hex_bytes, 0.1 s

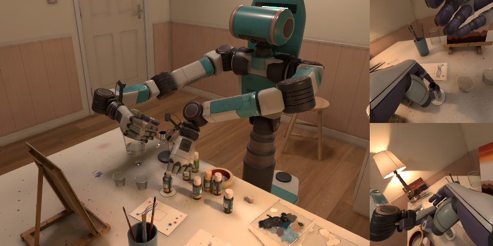R -99 448 890, 94 35 -3, 0 -8 -100, 47, tips 15 17 122, 21 78 123, 4 78 123, -13 79 119, -28 80 107. L -56 598 838, -38 92 2, 7 0 100, 2, tips 15 -33 121, 16 -68 123, 7 -32 73, -8 -29 67, -17 -31 59. Camera 1398, 0 44 90, 100 0 0

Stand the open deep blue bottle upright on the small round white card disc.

8008008008008008008038008008008008008008008008008008008008008008008058047FA800800800F93800800800800800800800800800800800800800800800
